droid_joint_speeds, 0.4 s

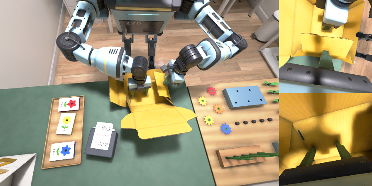R joints 120 16 -94 96 -104 82 -106, 522 -10 16, 20 3 -98, -15 99 0, 66. L joints 108 41 -68 112 -92 90 -18, 488 125 91, 5 -28 -96, -100 -6 -4, 0. Torso joints 329. Base. Camera 826 -35 707, -41 3 -91, 0 100 4

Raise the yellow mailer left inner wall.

[0.00, 0.00, 0.00, 0.00, 0.00, 0.00, 0.00, 0.40, 0.26, -0.05, 0.05, -0.06, 0.19, 0.35, 0.06, 1.00, 0.000, 0.000, 0.000, 0.000]
